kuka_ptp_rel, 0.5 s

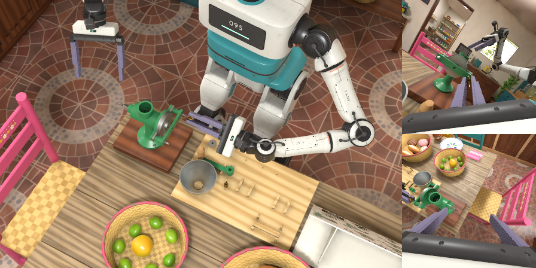R joints 63 61 -26 114 -94 102 18, 477 -293 279, 43 25 -87, 44 -90 -5, 128. L joints 28 50 -52 112 -37 35 -47, 397 -3 165, 10 -99 0, -72 -7 69, 14. Torso joints 315. Base. Camera 1127 524 1664, -41 -27 -87, -55 84 -1

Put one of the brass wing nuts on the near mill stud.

L: PTP_REL {A1 0.39, A2 -0.48, A3 -0.38, A4 -0.18, A5 -0.40, A6 -0.31, A7 0.33}
L: GRIP(0.0)
